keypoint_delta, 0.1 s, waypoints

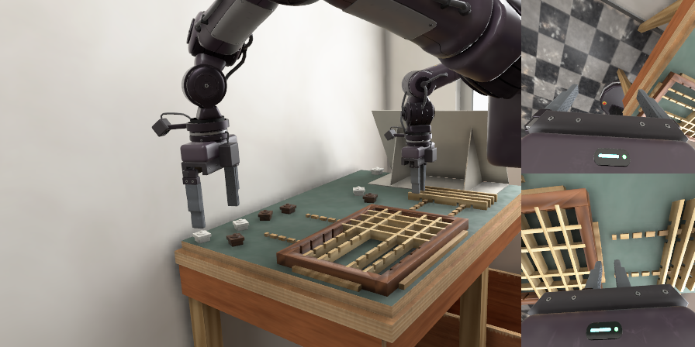R 412 351 1235, 0 100 0, 68 0 74, 22. L -92 225 751, 0 100 0, 41 0 91, 110. Base. Camera 462, -2 22 98, 100 8 0

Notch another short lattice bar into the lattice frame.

R569510571501499500501500500 L500500500501500499499499500 B500500500
